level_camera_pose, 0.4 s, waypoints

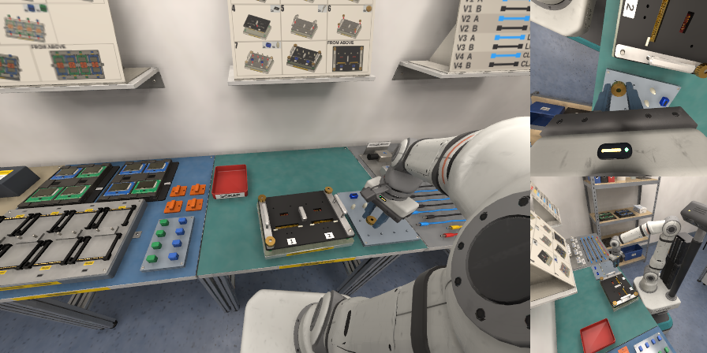R 312 443 291, 1 100 0, -43 0 90, 26. Base. Camera 549, 0 68 73, 100 0 0
R578611323501600500457500590026 B500500500

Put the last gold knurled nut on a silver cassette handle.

R565610320500600500423500563000
